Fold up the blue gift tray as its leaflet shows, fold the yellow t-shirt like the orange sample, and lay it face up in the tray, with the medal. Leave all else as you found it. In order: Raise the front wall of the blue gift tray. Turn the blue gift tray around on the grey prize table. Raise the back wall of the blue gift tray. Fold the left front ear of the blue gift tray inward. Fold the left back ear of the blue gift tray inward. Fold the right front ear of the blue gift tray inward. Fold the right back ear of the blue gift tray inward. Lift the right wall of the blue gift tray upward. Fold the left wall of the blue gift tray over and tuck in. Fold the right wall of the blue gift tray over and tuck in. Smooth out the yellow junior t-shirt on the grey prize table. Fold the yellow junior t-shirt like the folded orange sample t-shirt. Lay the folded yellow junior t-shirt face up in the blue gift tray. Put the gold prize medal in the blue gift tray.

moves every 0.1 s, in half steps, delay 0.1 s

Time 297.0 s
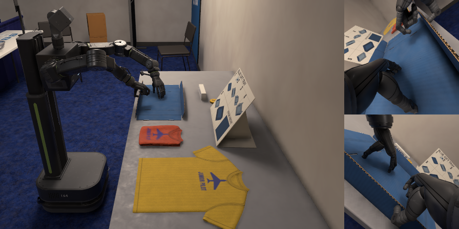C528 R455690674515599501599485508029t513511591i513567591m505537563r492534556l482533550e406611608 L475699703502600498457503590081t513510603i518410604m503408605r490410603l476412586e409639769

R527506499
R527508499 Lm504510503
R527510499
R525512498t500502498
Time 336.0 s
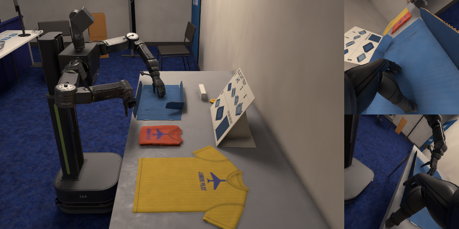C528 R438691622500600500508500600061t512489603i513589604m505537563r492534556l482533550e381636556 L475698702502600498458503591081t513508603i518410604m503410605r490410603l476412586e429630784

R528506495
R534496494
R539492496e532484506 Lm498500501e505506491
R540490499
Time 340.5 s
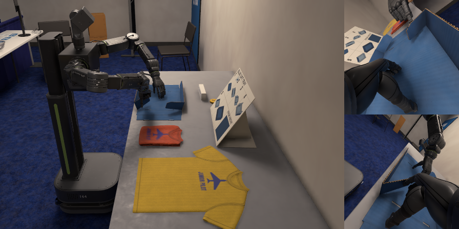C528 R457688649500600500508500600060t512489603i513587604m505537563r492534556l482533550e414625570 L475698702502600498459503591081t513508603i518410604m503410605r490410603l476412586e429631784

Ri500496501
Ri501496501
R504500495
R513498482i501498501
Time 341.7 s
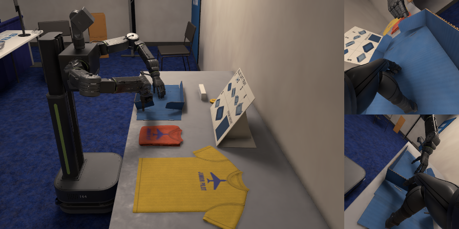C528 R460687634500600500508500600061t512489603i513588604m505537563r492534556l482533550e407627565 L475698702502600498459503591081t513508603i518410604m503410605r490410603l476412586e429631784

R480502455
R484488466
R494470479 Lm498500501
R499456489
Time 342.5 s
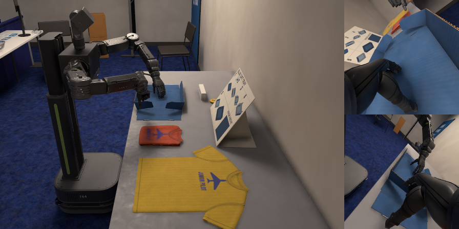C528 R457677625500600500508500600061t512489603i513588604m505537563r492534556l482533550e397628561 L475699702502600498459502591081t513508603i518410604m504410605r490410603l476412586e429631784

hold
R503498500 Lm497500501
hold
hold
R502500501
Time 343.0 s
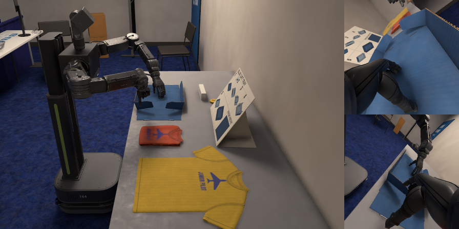C528 R458674625500600500508500600061t512489603i513588604m505537563r492534556l482533550e397627561 L475699702502600498459502591081t513508603i518410604m503410605r490410603l476412586e429631784

Lm497500502
hold
R503500503
hold
hold
R502500501
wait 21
R510502519e515488507 L503502505506496505500
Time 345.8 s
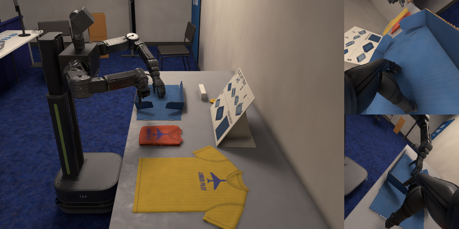C528 R458674625500600500508500600061t512489603i513588604m505537563r492534556l482533550e398627561 L475698702502600498459503591081t513508603i518410604m503410605r490410603l476412586e429631784

R518504538e530482514 L506478508506492505500
R523504550500502500500 L511456509508488506500t501500500
R522502555 L511438509506488505500t498502500m500501500
R518500554 L511434515503484503500t497503500m502501499
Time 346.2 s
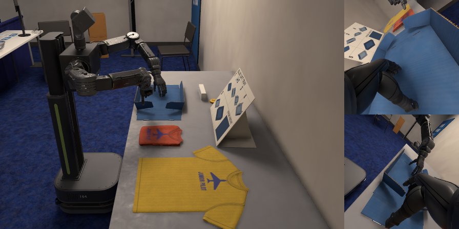C528 R461675631499600500508500600061t512489603i513588604m505537563r492534556l482533550e402625563 L477695704499600501455499589081t516508603i518410604m501410607r490410603l476412586e429629784

R519500555500502497500 L517438520502482501500
R521502556 L524442525500480500500m502500499e489470507
R524504556501504498500 L527446527500478500500e489466504
R522504555 L530450530501478498500e490470502
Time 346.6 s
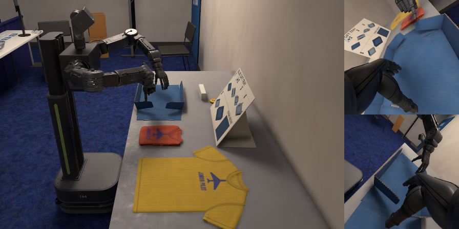C528 R465675641500600500510500600061t512489603i513588604m505537563r492534556l482533550e410623568 L480684707498600502445498584081t513510603i518410604m503411605r490410603l476412586e427623785

R522504555500504500500 L530458533501478498500
R519502555 L535472539501480498500
R521502556e542486537 L538486545500480500500
R521504556501504498500e541486539 L542496550500480500500
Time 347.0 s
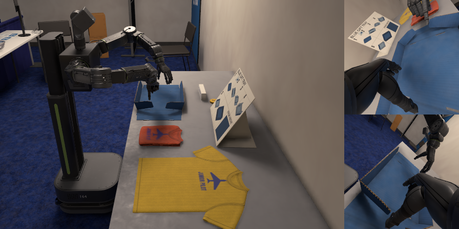C528 R469676650499600499511501599061t512489603i513588604m505537563r492534556l482533550e417621574 L486677713498600502435497576081t513511603i518410604m504410605r490410603l476412586e425619787

R521508553e539488540 L542500550500480500500
R517516551501504498500 L542500550501482498500
R514524548501504498500 L542500550501482498500
R513530547 L543498551501482498500
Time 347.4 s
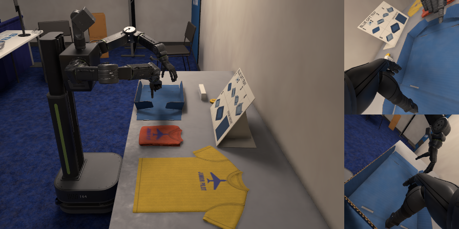C528 R473678660500600500514500599061t512489603i513588604m505537563r492534556l482533550e425619582 L494677723498600502426497567081t513511603i518410604m504410605r490410603l476412586e424620788

R511532546500504500500 L543500551501480498500
R509538539500504500500 L542500550501480498500
R507542529 L542504550501480498500
R503550518 L541510547501478498500
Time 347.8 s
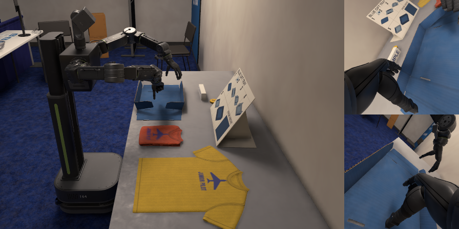C528 R475684667499600500516500599061t512489603i513588604m505537563r492534556l482533550e430620587 L501677731498600502419497559081t513511603i518410604m504410605r490410603l476412586e424621788

R501554511e516520516 L540516546501476498500
R501558508 L541522545501474498500
R501554506 L538522542501474498500e516506484
R499538504 L525516529501482498500
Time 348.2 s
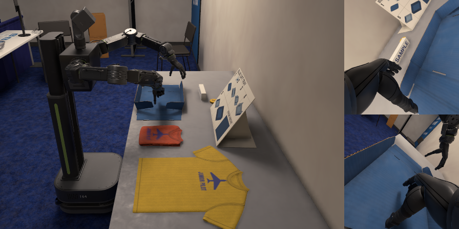C528 R476695670499600500516500599061t512489603i513588604m505537563r492534556l482533550e433625590 L509681740498600502411497545081t513511603i518410604m504410605r490410603l476412586e426623787

R499518502 L511506515
L502500504
hold
hold
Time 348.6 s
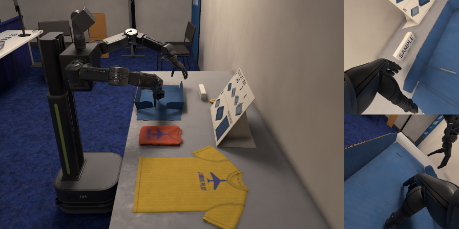C528 R476697670500600500516500599061t512489603i513588604m505537563r492534556l482533550e434626591 L511682742498600502409498541081t513511603i518410604m504410605r490410603l476412586e426623786

hold
hold
R497498497 L497498497
hold
hold
R496498499 L497498497
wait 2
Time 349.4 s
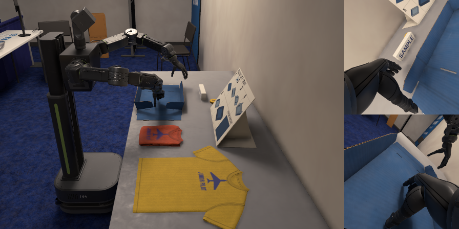C528 R476697670500600500516500599061t512489603i513588604m505537563r492534556l482533550e433626590 L511682742498600502409498541081t513511603i518410604m504410605r490410603l476412586e426623786

L498498499
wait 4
Li499500500m500503500
Li498500500m500520498r500513501l501504502
Li496501500m500543484r500541491l502524506
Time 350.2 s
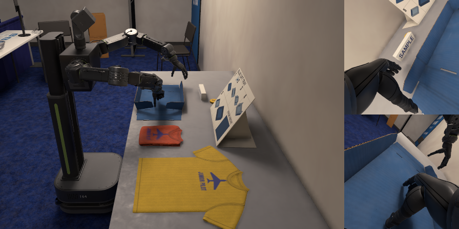C528 R476697670500600500516500599061t512489603i513588604m505537563r492534556l482533550e433626590 L511682741498600502409498541081t513511603i517410604m504417605r490413603l476413586e426623786

Li496501500m501546463r501551471l505549493
Lm502529463r502539457l506549469
Lm501510477r502516466l504528462
Lr501503484l501506472
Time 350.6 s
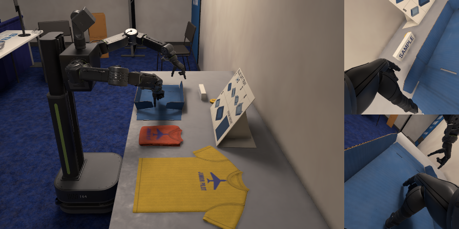C528 R476697670500600500516500599061t512489603i513588604m505537563r492534556l482533550e433626590 L511682741498600502409498541062t513511603i513411604m505462567r491467563l482468562e426623786

Lm500501496
Lr500500496l500500496
Lr500500496
hold
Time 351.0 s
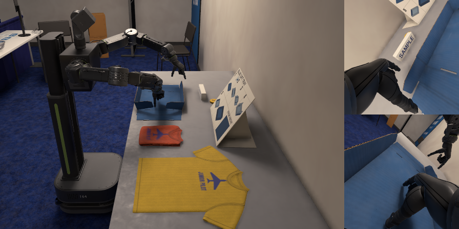C528 R476697670500600500516500599061t512489603i513588604m505537563r492534556l482533550e433626590 L511682742498600502409498541061t513510603i513411604m505463563r492467558l482467551e426623786

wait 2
R498504499
R498510499
R498514499
R497516500
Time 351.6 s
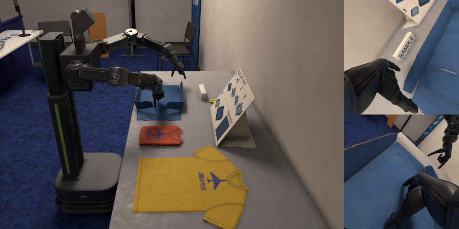C528 R476698669500600500516500599061t512489603i513588604m505537563r492534556l482533550e434626590 L511682742498600502409498541061t513510603i513411604m505463563r492467556l482468550e426623786

R497516500
R497518500
R498520499
Rt501502501i501501500
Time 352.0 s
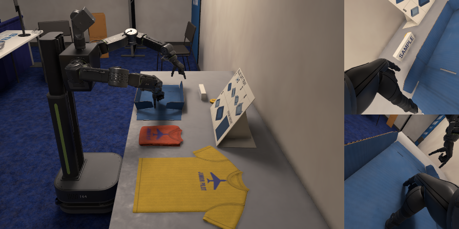C528 R476699670500600501516499599062t512488603i512588604m505537563r492534556l482533550e434627590 L511682741498600502409498541061t513510603i513411604m505463563r492467556l482468550e426623786

hold
Rt502503501
Ri501501500
R498518499t502503501
hold
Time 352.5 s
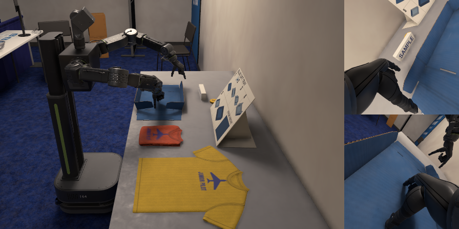C528 R476699670500600501516499599063t512488603i513589604m505537563r492534556l482533550e434628591 L511682741498600502409498541061t513510603i513411604m505463563r492467556l482468550e427623786

Rt502504502
hold
Rt502505502
hold
hold
Ri501501500
Rt502505502
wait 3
Rt502506502
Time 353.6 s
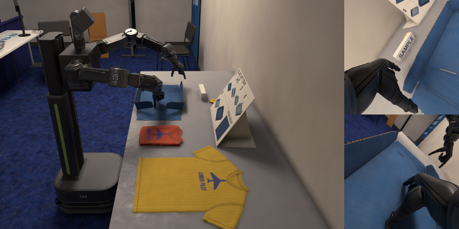C528 R476699670500600500516500599062t513489603i513589604m505537563r492534556l482533550e434628591 L511682741498600502409498541061t513510603i513411604m505463563r492467556l482468550e427623786

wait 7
Rt501507502
hold
hold
hold
hold
hold
R497516500500500500500
R497518500t501508502 L500508500
Ri500499500 L500522500498500499500
L500534500
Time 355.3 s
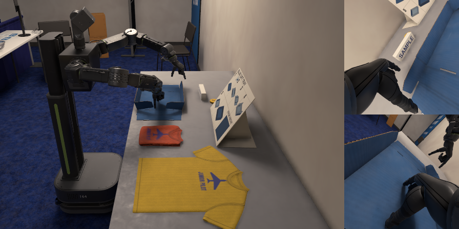C528 R476699670500600500516500599062t513489603i513589604m505537563r492534556l482533550e434627591 L511682741498600502409498541061t513510603i513411604m505463563r492467556l482468550e427623786

L499542502
L500542500498500499500
Rt502509503 L500544500497500497500
L493534502
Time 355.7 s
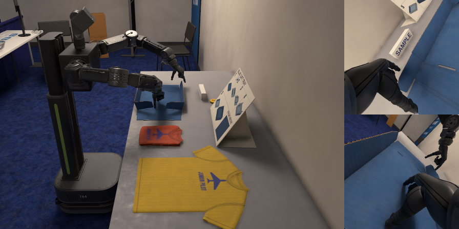C528 R476699670500600500516500599062t512488603i513590603m505537563r492534556l482533550e434627591 L511689741499600501409499541061t513510603i513411604m505463563r492467556l482468550e427626786

L482518506
L471502507e482488519
L465492505500502500500
Ri501498501 L462488502500504500500
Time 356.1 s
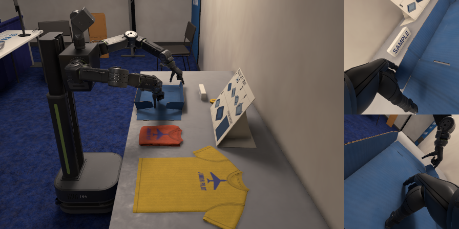C528 R476699670500600500516500599062t512489603i513590603m505537563r492534556l482533550e434627591 L508692742500600500409500541061t513510603i513411604m505463563r492467556l482468550e426628788

Rt502509503 L462486499500506500500
Ri501497501 L461486494499506502500
L462486489499506502500
Ri500496501 L463486485499506502500
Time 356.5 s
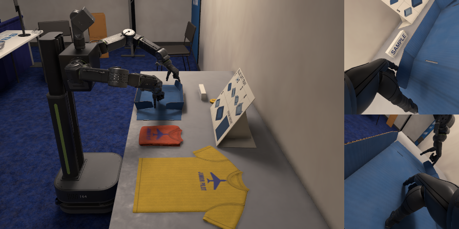C528 R476699670500600500516499599062t513489603i513589603m505537563r492534556l482533550e434627591 L500689742500600500410500545061t513510603i513411603m505463563r492467556l482468550e420625793

Ri500494502 L464486481502506501500
Ri500493502 L465488476502506501500i500501500
Rt502510503i501492502 L469490472500506500500
Ri501491502 L473490467499506502500
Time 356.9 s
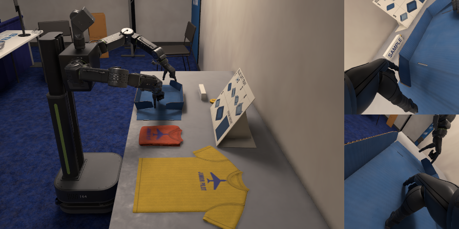C528 R476699670500600501516499599062t512489603i513589603m505537563r492534556l482533550e434628591 L495687738500600500412500547061t513510603i513411603m505463563r492467556l482468550e418624794

Ri501490503 L477490465499506502500
Ri501489503 L482492462500508500500i500501500e509488489
Ri501487503 L486494460i500503501
Ri501487503 L490496458500506500500i501504501
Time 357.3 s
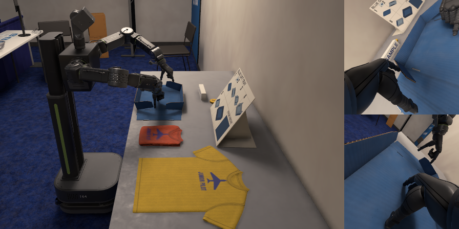C528 R476699670501600501516499599062t513488603i513588604m505537563r492534556l482533550e434628590 L491686732500600500414500550060t513510603i512412604m505463563r492467556l482468550e418623794

Rt503511503 L495498456499506502500i501504501
L500500456499506502500i501504501
Rt503512503 L505502457500506500500i501504501
L509504458500506500500i501504501
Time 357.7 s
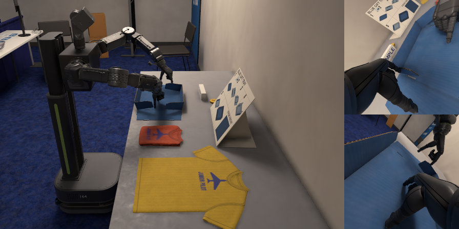C528 R476699670501600501516499599062t513488603i513588604m505537563r492534556l482533550e434628590 L491686724500600500416500554057t513510603i513418605m505463563r492467556l482468550e422621790

L513506459500506500500i501503501
Rt502513504 L518506460i500502501
L521508463500504500500i500502501
L519506471
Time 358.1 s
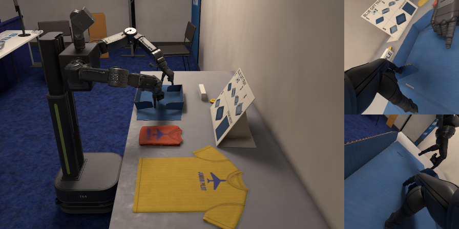C528 R476699670501600501516499599062t513488603i513588604m505537563r492534556l482533550e434628590 L493686718500600500417500556056t513511603i513422606m505463563r492467556l482468550e426622786

L513504482
Rt503513504 Li500499500
L501500498i500497499
Rt503514504 Li500497499
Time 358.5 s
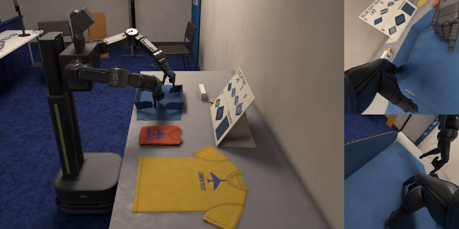C528 R476699670501600501516499599061t513489603i513588604m505537563r492534556l482533550e434628591 L495687715500600500418500557055t513511603i513423607m505463563r492467556l482468550e429622783

Li500496499
hold
hold
hold
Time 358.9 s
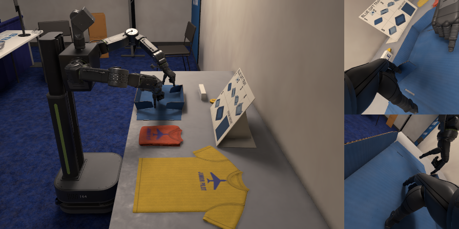C528 R476699670501600501516499599061t513489603i513588604m505537563r492534556l482533550e434628590 L495687715500600500418500557057t513511603i513419606m505463563r492467556l482468550e429622783

hold
L503502500e501492496
Le501492496
hold
L500500500
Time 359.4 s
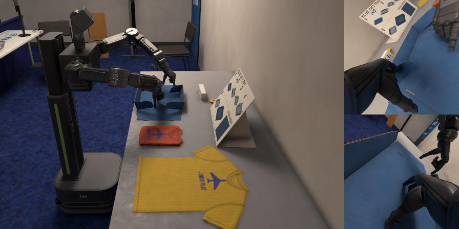C528 R476699670501600501516499599061t513489603i513588604m505537563r492534556l482533550e434628590 L495687715500600500418500557057t513511603i513419606m505463563r492467556l482468550e429622783

Rt502514503
hold
Rt502515503
hold
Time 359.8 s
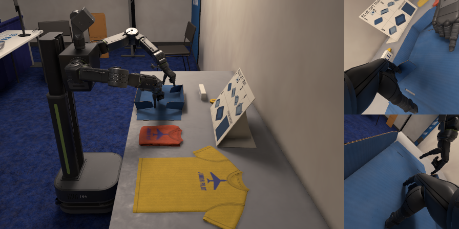C528 R476699670501600501516499599061t513489603i513588604m505537563r492534556l482533550e434628591 L495687715500600500418500557057t513511603i513419606m505463563r492467556l482468550e429621783

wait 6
Rt502516504
L492498509i499500500
L480494530i499500500
L473492551i500501500
L476492563i500495499
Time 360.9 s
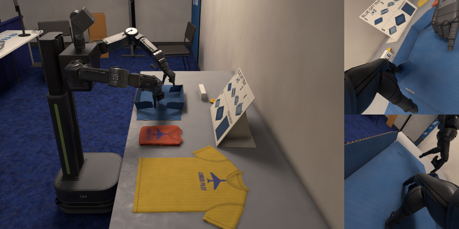C528 R476699670500600501516499599061t513489603i513588604m505537563r492534556l482533550e434628591 L494687717500600500418500557057t513510603i512419606m505463563r492467556l482468550e427621784

L488496568i500492498
L499500570i500492498
L511504569
L520508566
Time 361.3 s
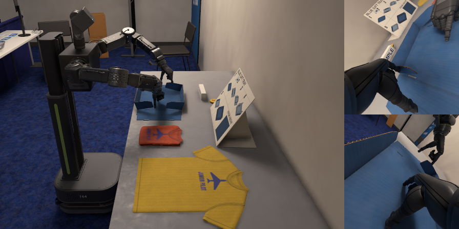C528 R476699670501600501516499599061t513489603i513588604m505537563r492534556l482533550e434628591 L491686728500600500418500557060t513510603i512413604m505463563r492467556l482468550e421623792

L522498555
L512476539e487492510
L500452526
L490438515
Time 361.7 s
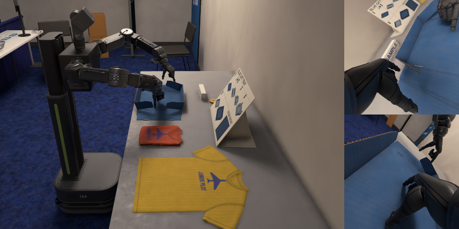C528 R476699670501600501516499599061t513489603i513588604m505537563r492534556l482533550e434628590 L494685739500600500418500557061t513510603i512411604m505463563r492467556l482468550e417624796

L477444512501506498500
Rt503515503 L460460514500516500500
L443480512500524500500
L433490515500530500500
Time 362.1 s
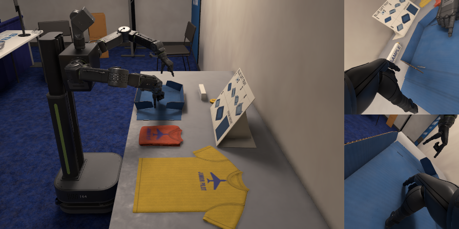C528 R476699670501600501516499599061t513489603i513588604m505537563r492534556l482533550e434628591 L489675742501600500421500561061t513510603i513411604m505463563r492467556l482468550e410622800

L429496514502532501500
L429496514500532503500
L429498514500532503500
L429498514499532502500e450512526
